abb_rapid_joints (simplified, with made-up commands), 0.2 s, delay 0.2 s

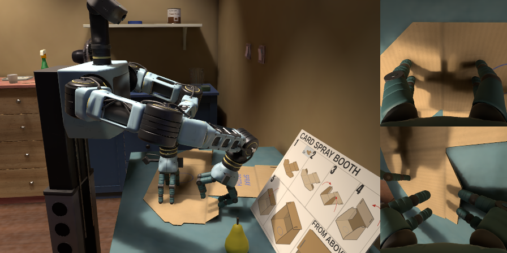R joints 84 34 -106 80 107 -89 44, 430 -177 33, -45 1 -89, 89 -2 -45, 43, tips 19 -28 113, 19 31 115, -19 31 115, -19 -29 113. L joints 73 1 -102 102 71 -82 13, 288 -83 14, 0 0 -100, 3 100 0, 112, tips 19 67 131, 19 -67 131, -19 -67 131, -19 67 131. Torso joints 781. Base. Camera 446 -1116 552, -8 96 -28, 100 8 -1
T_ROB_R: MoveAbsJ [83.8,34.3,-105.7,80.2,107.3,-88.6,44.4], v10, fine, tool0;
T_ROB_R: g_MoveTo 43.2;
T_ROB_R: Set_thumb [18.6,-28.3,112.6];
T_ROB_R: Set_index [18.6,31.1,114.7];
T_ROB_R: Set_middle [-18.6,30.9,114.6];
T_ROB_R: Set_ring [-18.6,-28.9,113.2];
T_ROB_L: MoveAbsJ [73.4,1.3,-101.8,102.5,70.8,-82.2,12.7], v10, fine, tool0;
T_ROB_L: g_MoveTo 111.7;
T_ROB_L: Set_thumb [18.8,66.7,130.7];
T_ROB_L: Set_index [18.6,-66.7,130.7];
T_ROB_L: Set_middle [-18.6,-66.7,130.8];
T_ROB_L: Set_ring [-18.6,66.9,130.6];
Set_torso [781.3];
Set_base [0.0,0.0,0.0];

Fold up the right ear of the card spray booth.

T_ROB_R: MoveAbsJ [81.3,28.3,-104.9,68.1,108.0,-91.2,38.3], v300, fine, tool0;
T_ROB_R: g_MoveTo 37.1;
T_ROB_R: Set_thumb [18.6,-29.1,112.8];
T_ROB_R: Set_index [18.6,26.2,110.4];
T_ROB_R: Set_middle [-18.6,25.8,110.2];
T_ROB_R: Set_ring [-18.6,-29.0,113.1];
T_ROB_L: MoveAbsJ [72.4,1.3,-102.7,100.5,70.1,-80.9,11.7], v40, fine, tool0;
T_ROB_L: g_MoveTo 102.2;
T_ROB_L: Set_thumb [18.7,63.9,131.8];
T_ROB_L: Set_index [18.6,-64.3,131.3];
T_ROB_L: Set_middle [-18.6,-65.6,131.2];
T_ROB_L: Set_ring [-18.6,63.1,132.2];
Set_torso [779.8];
Set_base [-0.4,0.0,0.0];
